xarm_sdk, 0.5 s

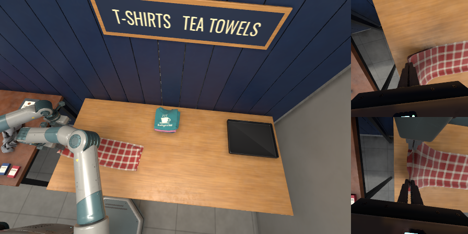R 514 222 945, 7 -2 -100, -10 -99 2, 8. L 637 217 945, -7 -2 -100, -9 -100 3, 2. Base. Camera 278 -496 1970, 47 2 -88, 10 -99 4
right.set_servo_cartesian([514.3, 222.0, 944.9, 179.1, -4.0, -5.7])
right.set_gripper_position(55)
left.set_servo_cartesian([636.7, 216.8, 944.9, 178.5, 3.9, -5.1])
left.set_gripper_position(15)
base.move(0.0, 0.0, 0.0)

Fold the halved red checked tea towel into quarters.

right.set_servo_cartesian([514.3, 222.9, 1036.2, 179.8, -3.9, -5.8])
right.set_gripper_position(41)
left.set_servo_cartesian([636.9, 216.6, 1036.9, 179.1, 4.0, -5.0])
left.set_gripper_position(0)
base.move(0.0, -0.1, 0.0)
